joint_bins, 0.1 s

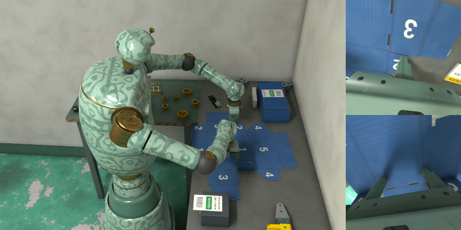R joints 72 15 -90 83 95 -96 13, 467 -40 15, 0 0 -100, 100 -6 0, 96. L joints 77 36 -89 75 102 -91 64, 547 241 36, 0 1 -100, 8 100 1, 0. Torso joints 321. Base. Camera 260 -1200 1222, -2 79 -61, 100 -2 -5

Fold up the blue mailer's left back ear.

128 128 128 128 128 128 128 223 127 126 130 117 128 129 118 0 128 128 128 128
